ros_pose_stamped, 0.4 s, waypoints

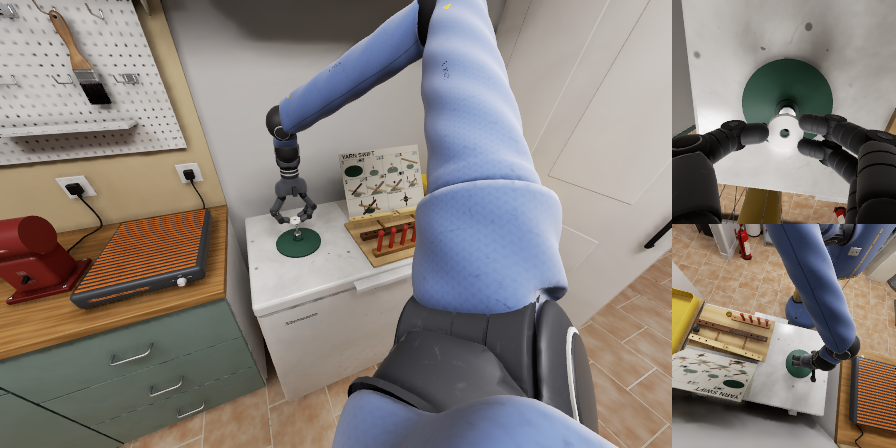R 694 -494 108, -1 3 -100, -39 -92 -2, 32, tips 0 -28 159, 15 25 160, -15 27 160. Base. Head -49 35. Camera 114 -73 588, 54 -61 -58, -75 -66 0
pose: {position: {x: 0.6937, y: -0.4943, z: 0.1079}, orientation: {x: -0.980, y: 0.199, z: 0.008, w: 0.012}}
gripper: {position: 0.0317}
thumb: {thumb_x: 0.0000, thumb_y: -0.0283, thumb_z: 0.1589}
index: {index_x: 0.0152, index_y: 0.0250, index_z: 0.1602}
middle: {middle_x: -0.0152, middle_y: 0.0268, middle_z: 0.1601}
base: {forward: 0.0000, left: 0.0000, turn_left: 0.000}
head: {pan: -0.848, tilt: 0.612}

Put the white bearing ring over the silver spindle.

pose: {position: {x: 0.6927, y: -0.4956, z: 0.1040}, orientation: {x: -0.980, y: 0.199, z: 0.002, w: 0.008}}
gripper: {position: 0.0168}
thumb: {thumb_x: 0.0000, thumb_y: -0.0178, thumb_z: 0.1534}
index: {index_x: 0.0152, index_y: 0.0166, index_z: 0.1566}
middle: {middle_x: -0.0152, middle_y: 0.0183, middle_z: 0.1566}
base: {forward: -0.0001, left: 0.0000, turn_left: 0.000}
